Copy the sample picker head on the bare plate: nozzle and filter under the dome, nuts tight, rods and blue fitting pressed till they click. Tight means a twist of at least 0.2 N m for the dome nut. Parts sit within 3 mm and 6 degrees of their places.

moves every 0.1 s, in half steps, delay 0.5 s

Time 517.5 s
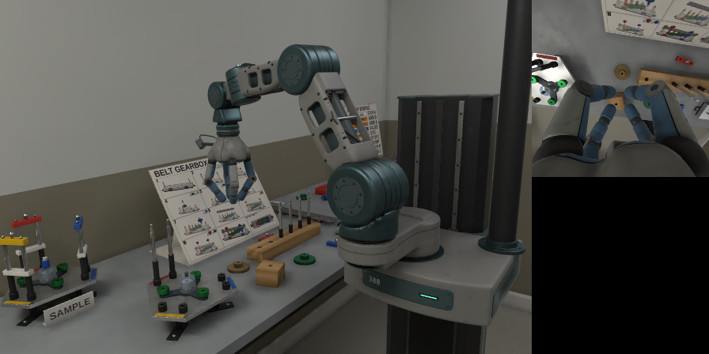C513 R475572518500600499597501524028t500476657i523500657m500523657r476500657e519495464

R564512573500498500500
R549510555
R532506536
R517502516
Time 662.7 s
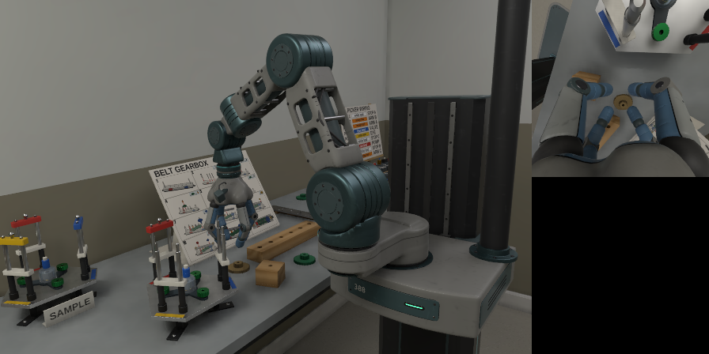C513 R473594495500600500440500580042t500470657i531500657m500531657r470500657e514491449

B461500500
B456500500
B452500500
B448500500
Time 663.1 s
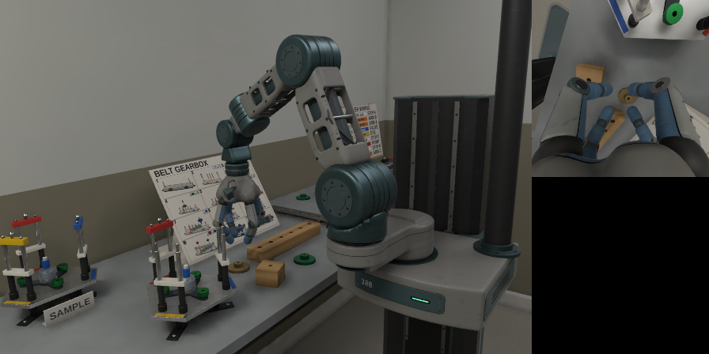C513 R479594502500600500440500580042t500470657i531500657m500531657r470500657e520491456

B444500500
B440500500
B437500500
B434500500
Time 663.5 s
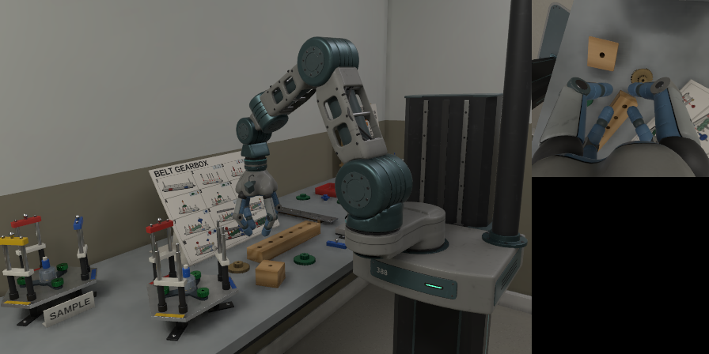C513 R492594517500600500440500580042t500470657i531500657m500531657r470500657e533491471

B432500500
B431500500
B429500500
B428500500
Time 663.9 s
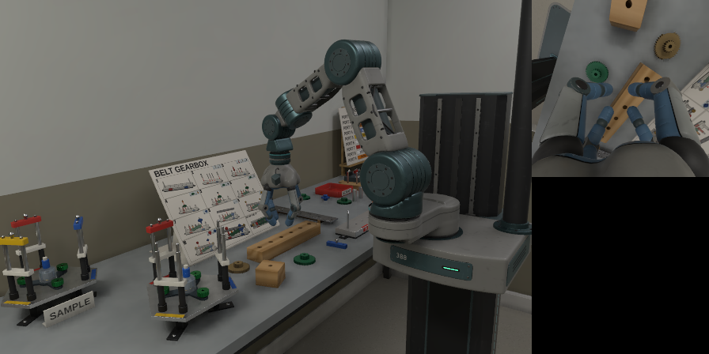C513 R509594536500600500440500580042t500470657i531500657m500531657r470500657e550491490

B427500500
B427500500
B428500500
B429500500
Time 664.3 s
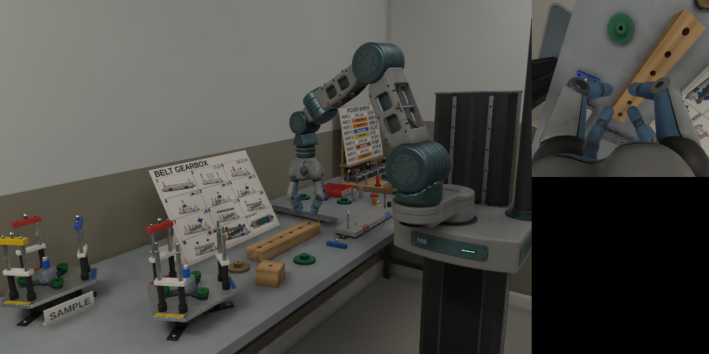C513 R529594559500600500440500580042t500470657i531500657m500531657r470500657e570491514

B431500500
B433500500
B435500500
B437500500
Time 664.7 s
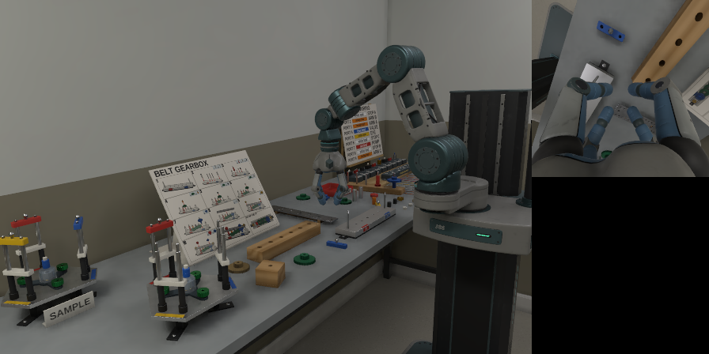C513 R551594584500600500440500580042t500470657i531500657m500531657r470500657e592491538

B440500500
B444500500
B449500500
B453500500
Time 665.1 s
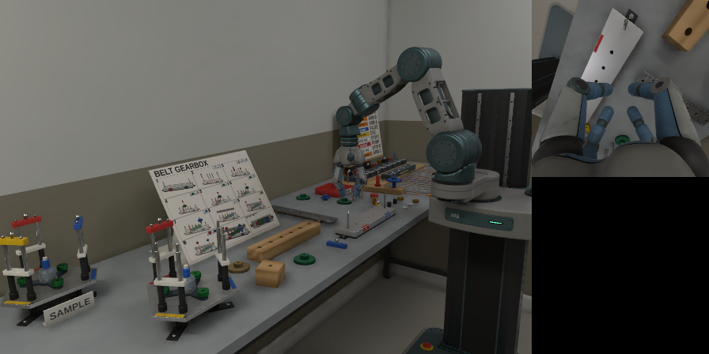C513 R571594606500600500440500580042t500470657i531500657m500531657r470500657e611491560

B457500500
B462500500
B467500500
B473500500
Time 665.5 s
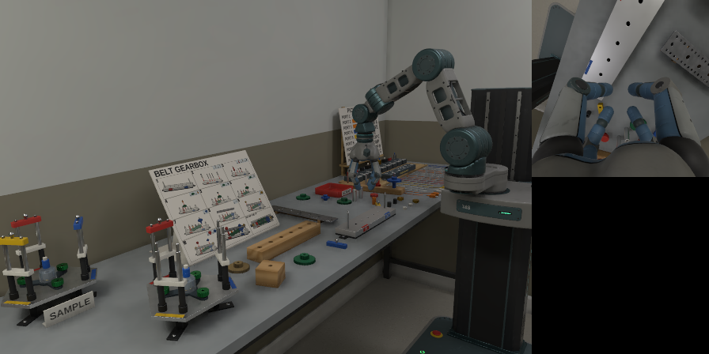C513 R587594625500600500440500580042t500470657i531500657m500531657r470500657e628491579

B478500500
B484500500
B490500500
B495500500
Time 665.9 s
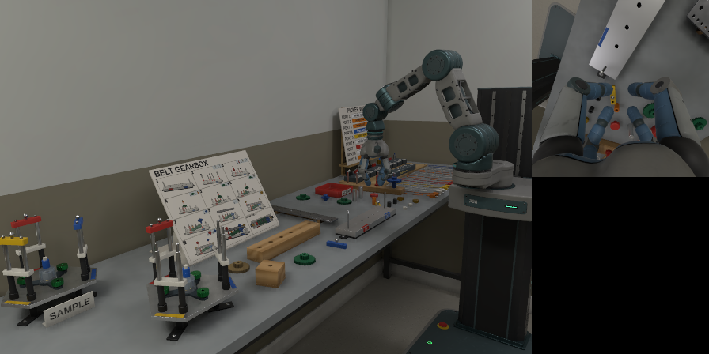C513 R599594638500600500440500580042t500470657i531500657m500531657r470500657e639491592

hold
hold
R498512502500498500500
R497528505
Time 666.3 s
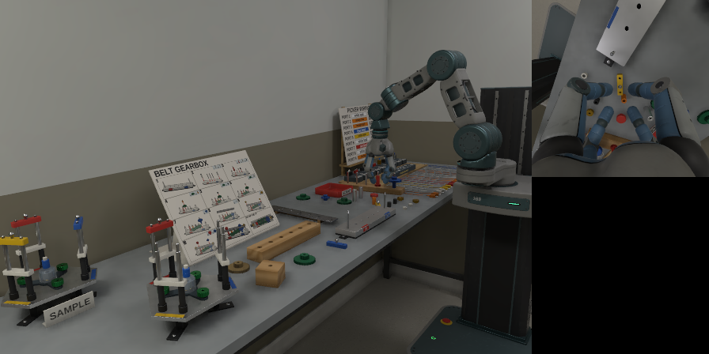C513 R604594644500600500440500580042t500470657i531500657m500531657r470500657e644491598

R497552507500498500500
R497572505500496500500
R498582500
R500578498
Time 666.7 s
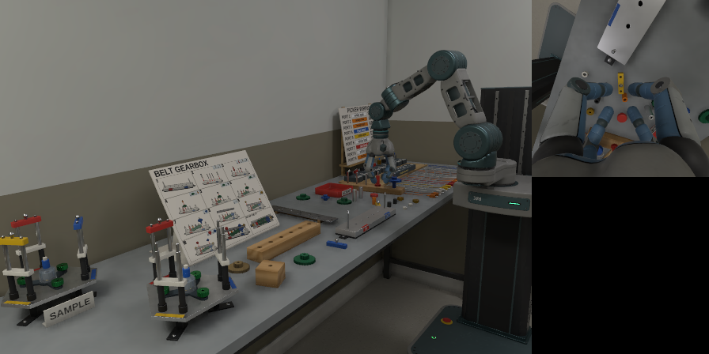C513 R604595644500600500440500580042t500470657i531500657m500531657r470500657e644491599

R502562500
R500546500
R500528500
R500516500
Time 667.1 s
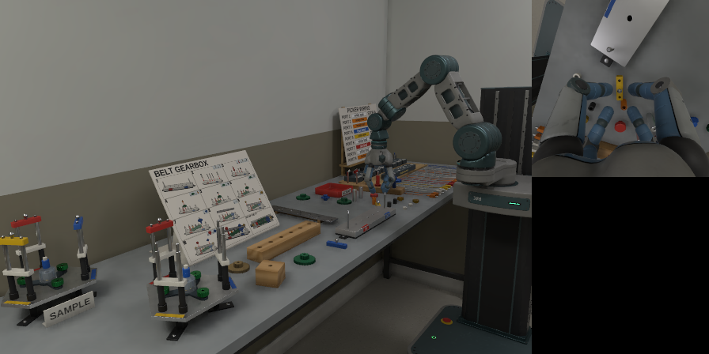C513 R603609645500600499438501579042t500470657i531500657m500531657r470500657e639496605

R500506500
hold
hold
Rt500504500i496500500m500496500r504500500
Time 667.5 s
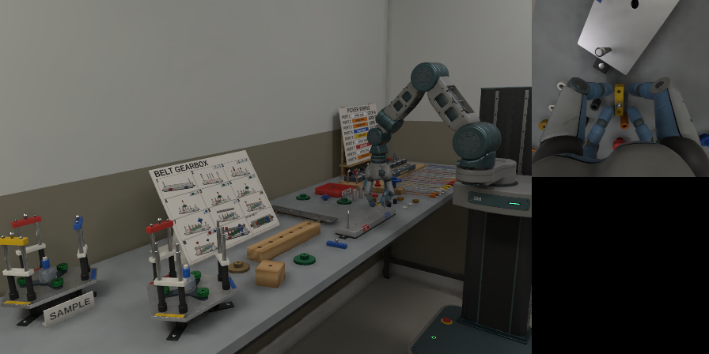C513 R603619645500600500438500579042t500470657i531500657m500531657r470500657e634500610

hold
Rt500504500i496500500m500496500
Rt500504500i496500500m500496500r504500500
Rt500504500i496500500m500496500
Rt500504500i496500500m500496500r504500500
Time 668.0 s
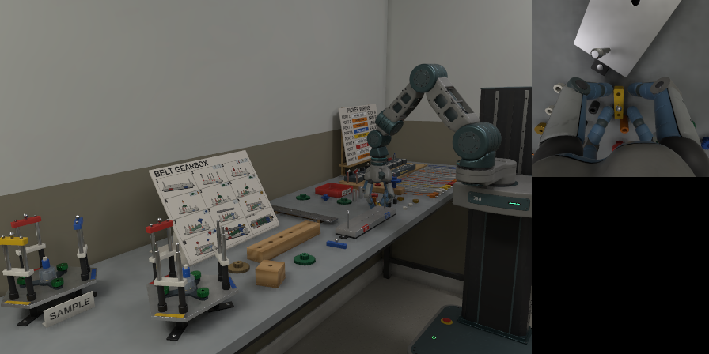C513 R603620645500600500438500579042t500470657i531500657m500530657r470500657e634500610

Rt500504500i496500500m500496500r504500500
Rt500499500i501500500m500495500
Rt500503499i496500498m500496498r503500499
Rt500508496i487500494m500488494r511500495
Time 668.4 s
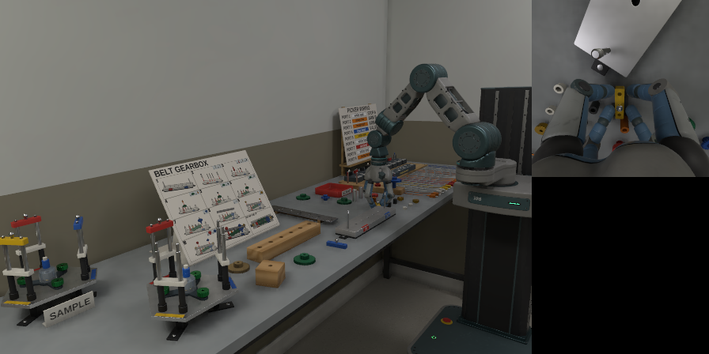C513 R603620645500600500438500579031t500475657i526500657m500526657r474500657e634500610

Rt500514493i479500490m500481489r519500490
Rt500514493i479500490m500479489r521500489
R500496500
R500490500r519500490
R502476500i481500490m500481490
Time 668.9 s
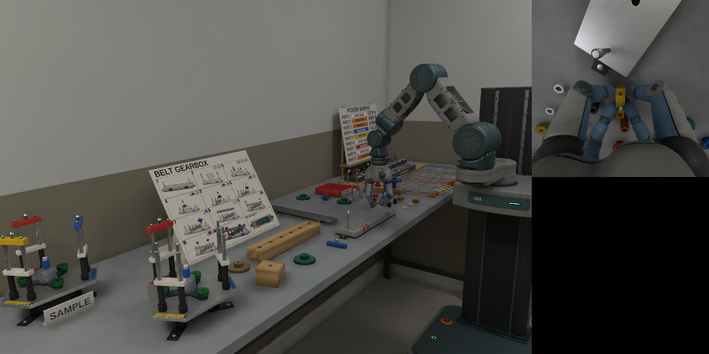C513 R603620645500600500438500579026t500477657i523500657m500522657r477500657e634500610

R500462500
R500446500
R500430500
R497420496500498500500
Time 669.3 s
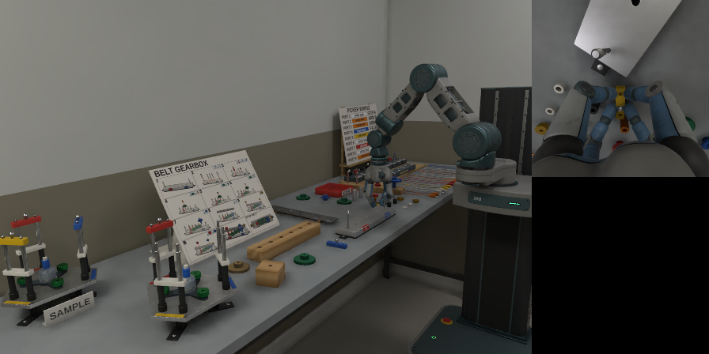C513 R603620645500600500438500579022t500480656i521500656m500520656r479500656e635500609

R494414489500492500500
R486418472500478498500
R476432449500462498500
R467446428500448500500
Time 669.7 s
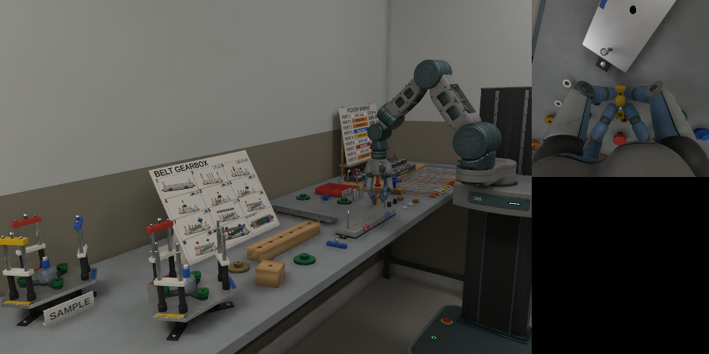C513 R603610645500600500438500579022t500480656i521500656m500520656r479500656e639495605

R463454417500438500500
R462456413500436498500
R460456413498436498500
R460456413498434500500
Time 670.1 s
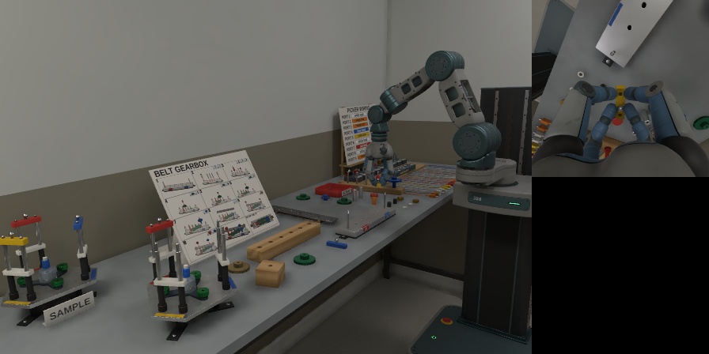C513 R601593641500600500430500572022t500480656i521500656m500520656r479500656e645490595

R460458413500434500500
R460458413500436500500
R460458413498436500500
R461458415498436500500
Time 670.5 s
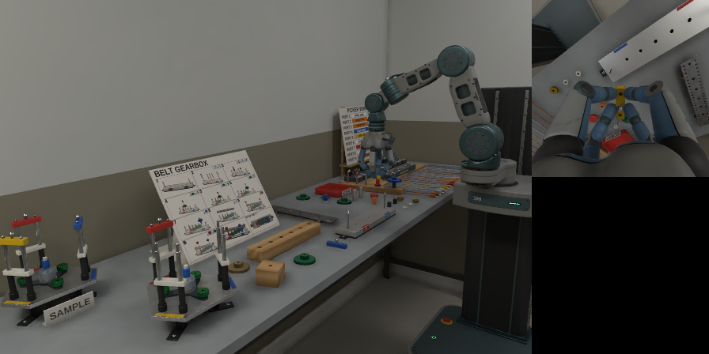C513 R593583623500600501406500535022t500480656i521500656m500520656r479500656e648488585

R463460419500440500500
R469466430500450500500
R478476451498464500500
R488486474498478500500
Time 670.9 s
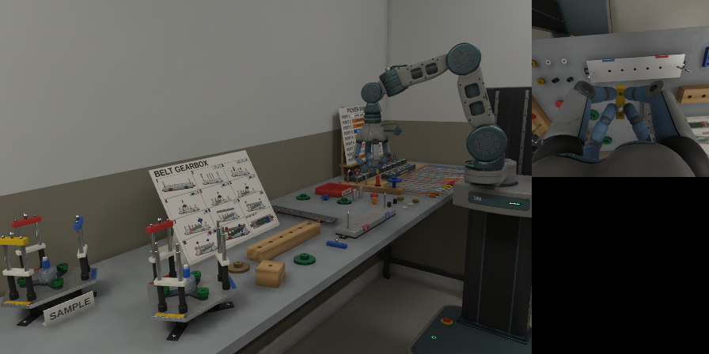C513 R585574605500600500401500487022t500480656i521500656m500520656r479500656e650487579

hold
hold
hold
hold
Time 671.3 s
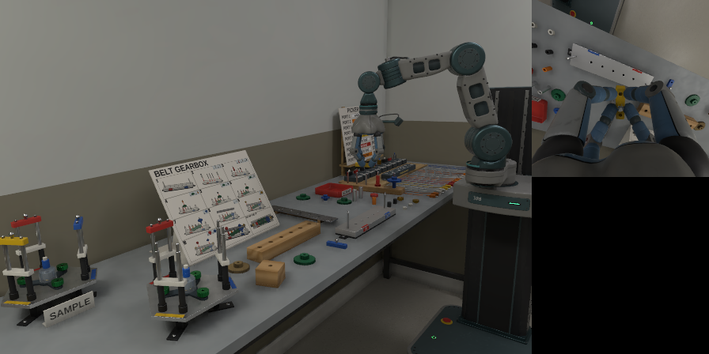C513 R578566589500600501414500449022t500480656i521500656m500520656r479500656e648488576

R500500500
Rt500512494i481499490r519499489
R500500502
hold
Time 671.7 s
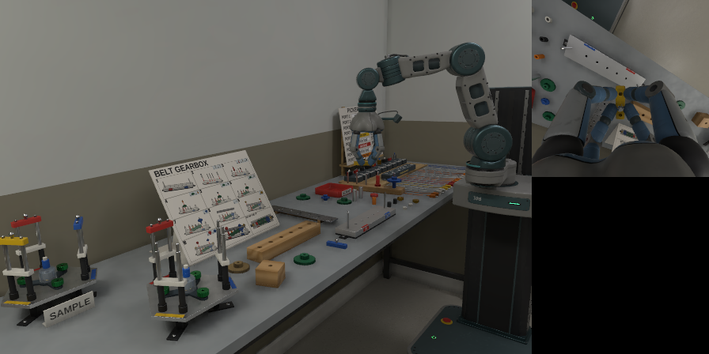C513 R577565587500600500418500443022t500480656i521500656m500520656r479500656e648488576

hold
hold
B501500500
Ri481499490r519499490 B505500500
B511500500
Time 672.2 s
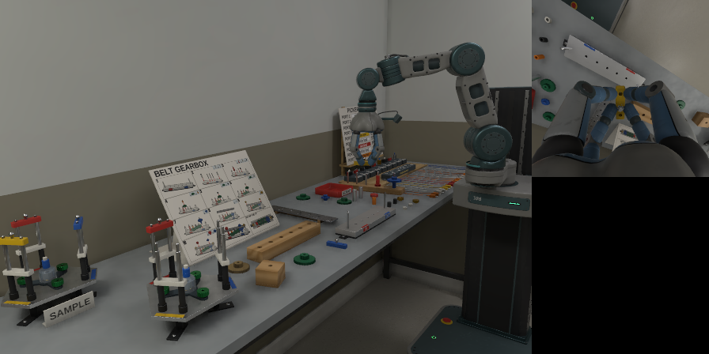C513 R577565587500600500418500443022t500480656i521500656m500520656r479500656e648488576

B517500500
B522500500
Ri481499490r519499490 B528500500
Ri481499490r519499490 B534500500
Ri481499490r519499490 B539500500
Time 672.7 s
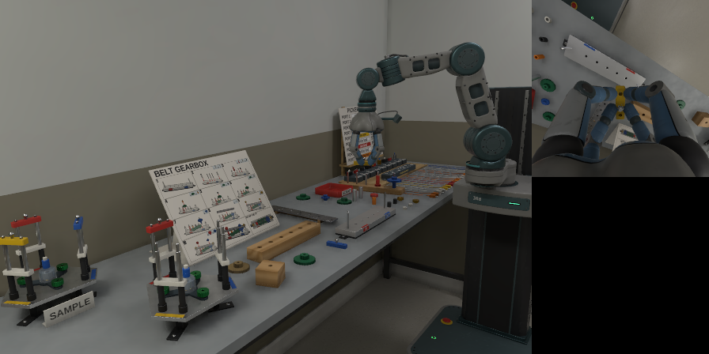C513 R576564586499600500418499443022t500480656i521500656m500520656r479500656e646488574

Ri481499490r519499490 B543500500
Ri481499490r519499490 B548500500
Ri481499490r519499490 B553500500
Ri481499490r519499490 B556500500
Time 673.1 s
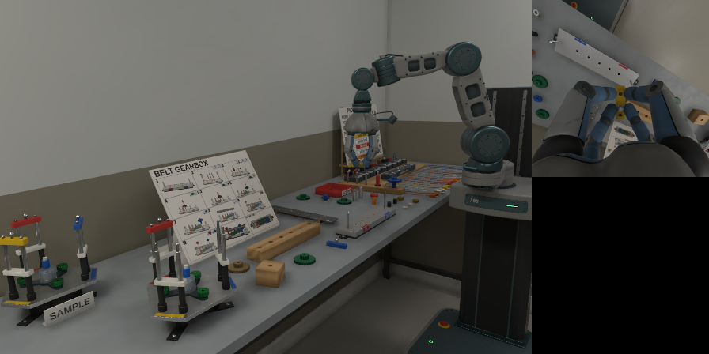C513 R569564578499600500418499443022t500480656i521500656m500520656r479500656e638488565

Ri481498490r519499490 B560500500
Ri481498490r519498490 B563500500
Ri481498490r519498490 B566500500
Ri481498490r519498490 B568500499
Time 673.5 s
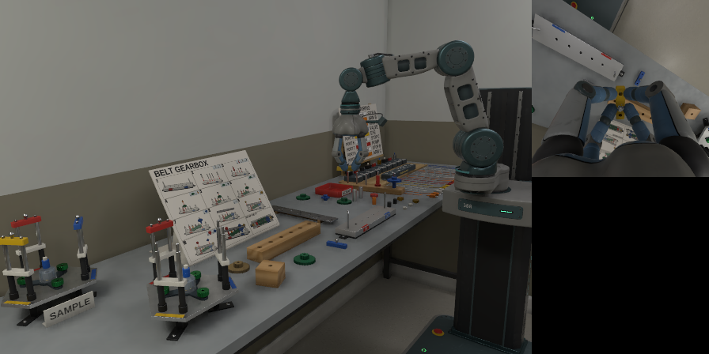C513 R556564563499600500418499443022t500480656i521500656m500520656r479500656e624488549

Ri481498490r519498490 B569500499
Ri481498490r519498490 B571500500
Ri481498490r519498490 B572500500
Ri481498490r519498490 B572500500
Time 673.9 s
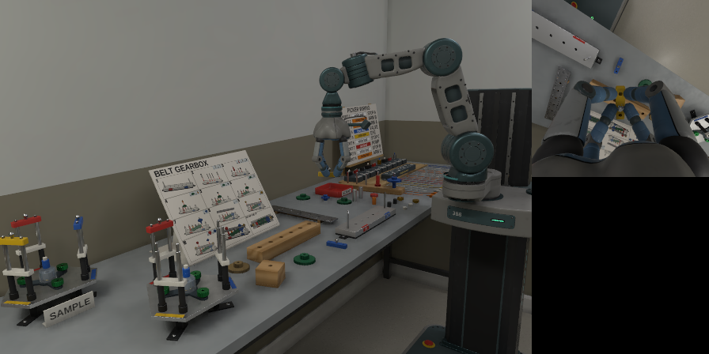C513 R538565542500600500418499443022t500480656i521500656m500520656r479500656e606488528

Ri481498490r519498490 B572500500
Ri481498490m499481490r519498490 B572500500
Ri481498490m499481490r519498490 B571500500
Ri481498490m499481490r519498490 B570500500
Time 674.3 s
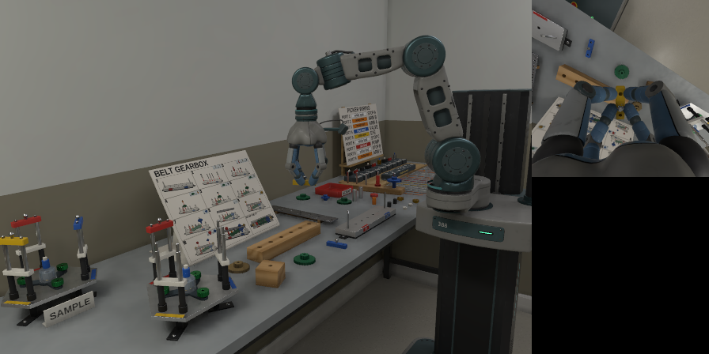C513 R517565519500600500418499443022t500480656i521500656m500520656r479500656e585488505

Ri481498490m499481490r519498490 B568500500
Ri481498490m499481490r519498490 B565500500
Ri481498490m499481490r519498490 B562500500
Ri481498490m499481490r519498490 B559500500
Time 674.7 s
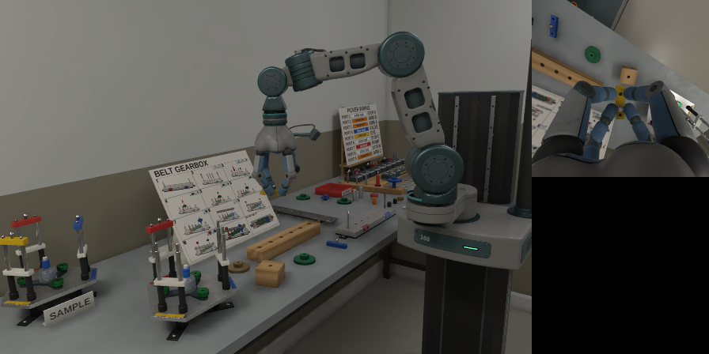C513 R496565495500600500418500443022t500480656i521500656m500520656r479500656e564488481

Ri481498490m499481490r519498490 B555500500
Ri481498490m499481490r519498490 B551500499
Ri481498490m499481490r519498490 B547500499
Ri481498490m499481490r519498490 B542500500
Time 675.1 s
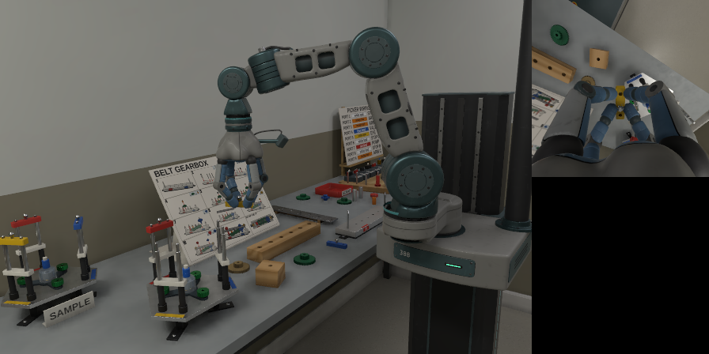C513 R476565472500600500418500443022t500480656i521500656m500520656r479500656e545488459

Ri481498490m499481490r519498490 B537500500
Ri481498490m499481490r519498490 B532500500
Ri481498490m499481490r519498490 B527500500
Ri481498490m499481490r519498490 B522500500
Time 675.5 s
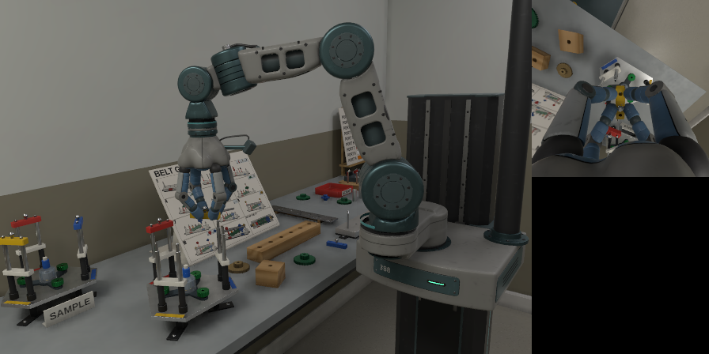C513 R460565455500600500418500443022t500480656i521500656m500520656r479500656e529488442

Ri481498490m499481490r519498490 B516500500
Ri481498490m499481490r519498490 B510500500
Ri481498490m499481490r519498490
Ri481498490m499481490r519498490
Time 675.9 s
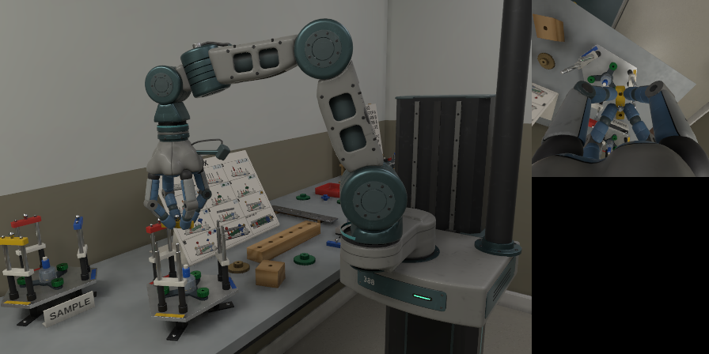C513 R450565443500600500418500443022t500480656i521500656m500520656r479500656e520488431

Ri481498490m499481490r519498490
Ri481498490m499481490r519498490
Ri481498490m499481490r519498490
Ri481498490m499481490r519498490
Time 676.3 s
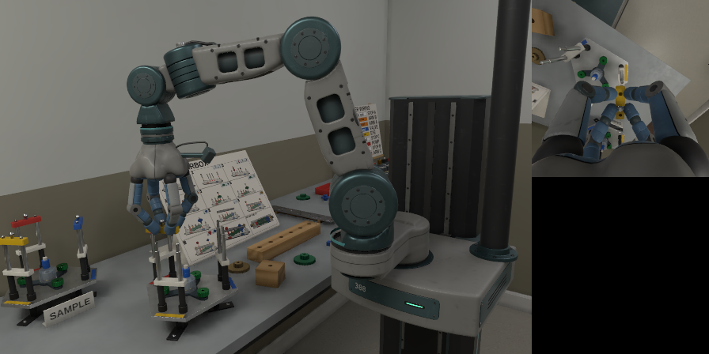C513 R446565438500600500418500443022t500480656i521500656m500520656r479500656e516488427

Rt500512495i481497490m499481490r519498490
Ri481497490m499481490r519497490
Ri481497490m499481490r519497490
Rt500512494i481497490m499481490r519497490
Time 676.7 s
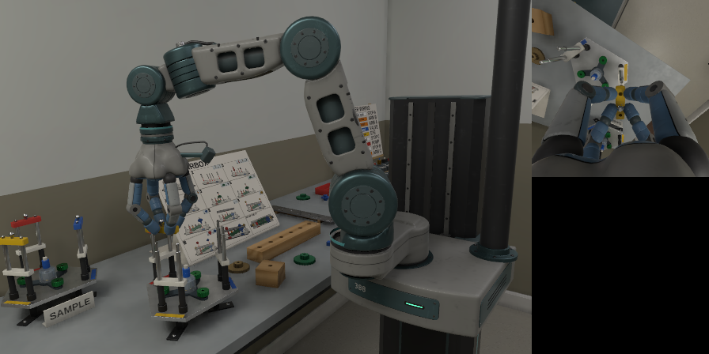C513 R446565438500600500418500443022t500480656i521500656m500520656r479500656e517488427

Ri481497490m499481490r519497490
R502502500i481497490m499481490r519497490
R506508497i481497490m499481490r519497490
R507516495500498500500i481497490m499481490r519497490
R507522495i481497490m499481490r519497490
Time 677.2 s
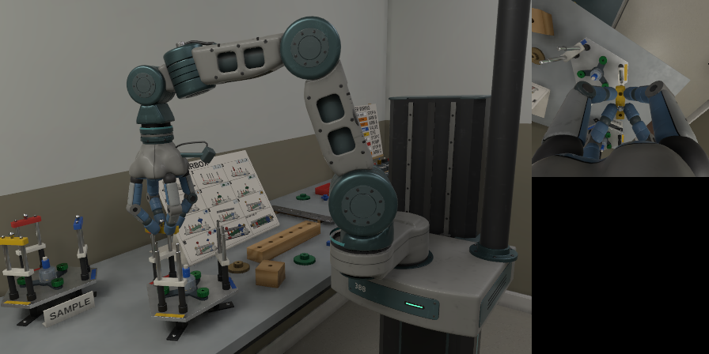C513 R446565438500600500418500443022t500480656i521500656m500520656r479500656e517488427

R508526497i481497490m499481490r519497490
R504524497i481497490m499481490r519497490
R502522498i481497490m499481490r519497490
R500520500i481497490m499481490r519497490
R500518500i481497490m499481490r519497490
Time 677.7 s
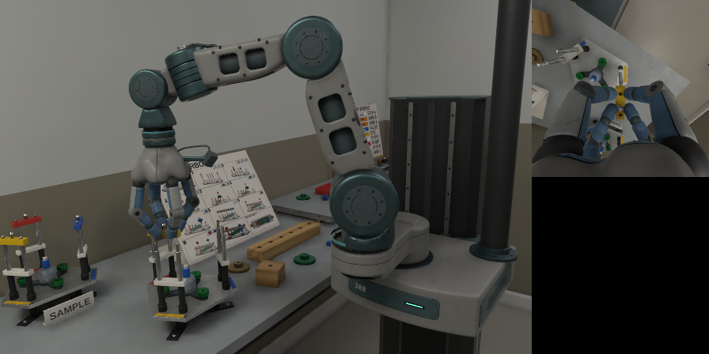C513 R447568438500600500418500443022t500480656i521500656m500520656r479500656e517488427

R500512500i481497490m499481490r519497490
R500506500i481497490m499481490r519497490
Ri481497490m499481490r519497490
Ri481497490m499481490r519497490
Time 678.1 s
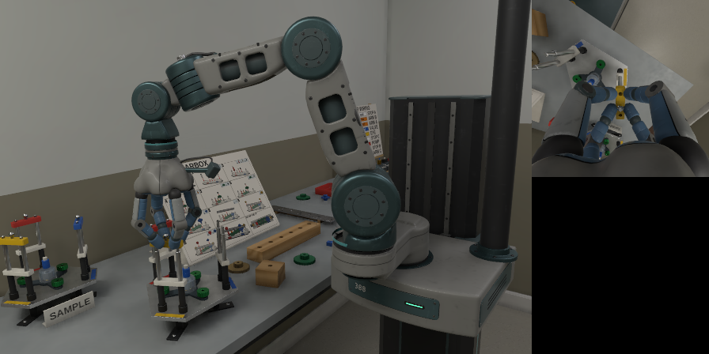C513 R448573437500600500418500443022t500480656i521500656m500520656r479500656e517488427

R500502500i481497490m499481490r519497490
Ri481497490m499481490r519497490
Rt500506497i489498495m500489495r511498495
R500500500t500501500i499500500m500499500r501500500
R500498500t500498500i502500500m500502500r498500500
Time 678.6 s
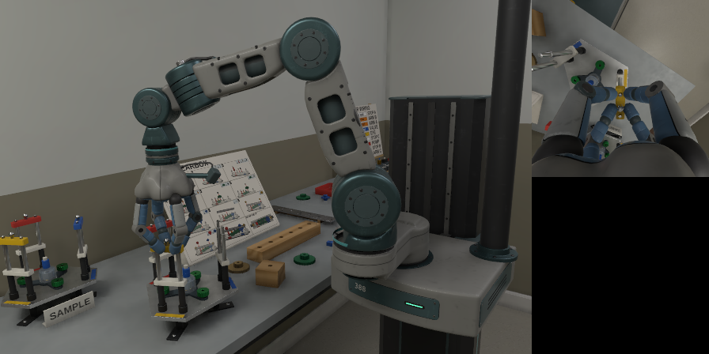C513 R448574437500600500418500443022t500480656i521500656m500520656r479500656e516488427

Rt500496500i504500500m500504500r496500500
R500494500t500493500i506500500m500507500r493500500
R500486500t500492500i508500500m500508500r492500500
R503472504t500494501r495500501
R507456509t500498501i503500501m500503501
R522452523500502500500
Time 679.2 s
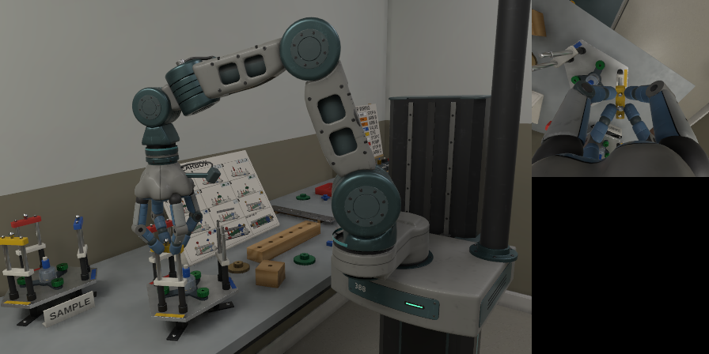C513 R448574437500600500418500443027t500477657i523500657m500523657r476500656e516488427

R541466544500506500500
R556484562500508498500
R566496573500510498500
R571504578500512498500
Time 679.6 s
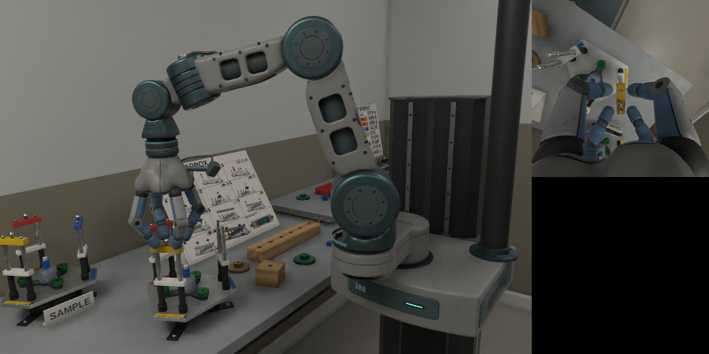C513 R449568438499600500418499443042t500469657i530500657m500530657r470500657e518487427

R573506580502512500500
R573508580502512500500
R573510580502510498500
R571514580500510498500
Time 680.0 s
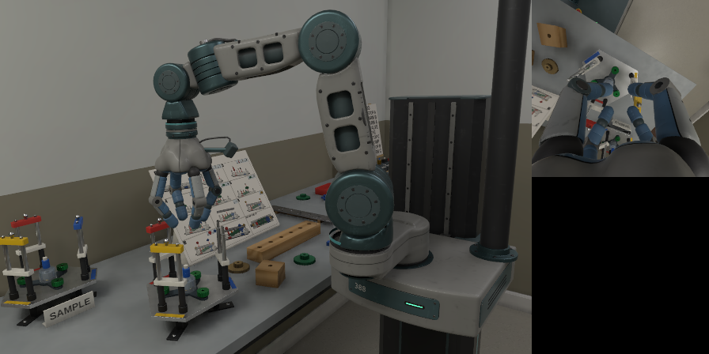C513 R459564450499600499415499447042t500470658i530500658m500531658r470500657e527485428

R569518580500512498500
R569524580502512498500
R569528580502512498500
R569528578502512498500
